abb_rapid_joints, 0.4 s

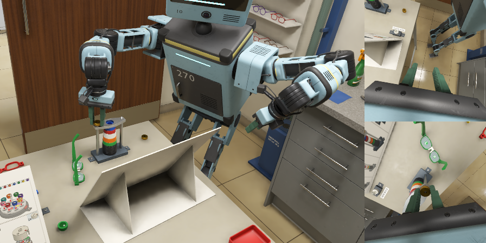R joints 123 10 -90 53 -84 97 -165, 629 -90 166, -1 -1 -100, 48 -88 0, 25. L joints 18 116 7 104 147 -87 82, 370 388 235, -19 -50 -84, -93 36 0, 40. Torso joints 421. Base. Camera 1400 677 888, -74 -41 -54, -54 83 12
T_ROB_R: MoveAbsJ [123.2,9.5,-90.0,52.9,-84.4,96.5,-165.1], vmax, fine, tool0;
T_ROB_R: g_MoveTo 24.7;
T_ROB_L: MoveAbsJ [17.7,115.7,7.0,104.2,146.9,-86.8,82.0], vmax, fine, tool0;
T_ROB_L: g_MoveTo 39.9;
Set_torso [420.6];
Set_base [0.0,0.0,0.0];

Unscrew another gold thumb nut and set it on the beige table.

T_ROB_R: MoveAbsJ [123.2,9.9,-90.0,52.9,-83.8,96.4,-153.9], vmax, fine, tool0;
T_ROB_R: g_MoveTo 39.7;
Set_base [-0.1,0.0,0.0];
